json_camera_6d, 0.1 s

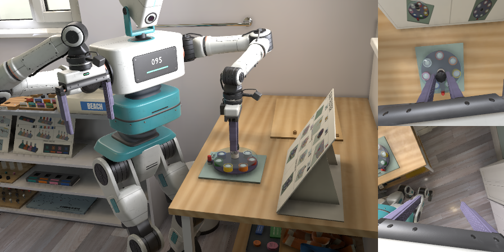R -292 -12 1201, 7 92 40, -72 32 -61, 128. L 164 69 1463, 7 91 40, -22 40 -89, 33. Base. Camera 748, -7 -92 -40
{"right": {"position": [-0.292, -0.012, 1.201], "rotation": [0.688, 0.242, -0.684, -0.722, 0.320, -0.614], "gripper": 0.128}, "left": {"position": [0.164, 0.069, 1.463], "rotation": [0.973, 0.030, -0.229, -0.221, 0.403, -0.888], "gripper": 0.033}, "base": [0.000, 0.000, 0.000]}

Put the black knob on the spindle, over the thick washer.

{"right": {"position": [-0.292, -0.012, 1.201], "rotation": [0.688, 0.242, -0.684, -0.722, 0.320, -0.613], "gripper": 0.128}, "left": {"position": [0.164, 0.073, 1.465], "rotation": [0.973, 0.029, -0.229, -0.221, 0.402, -0.888], "gripper": 0.022}, "base": [0.000, 0.000, 0.000]}
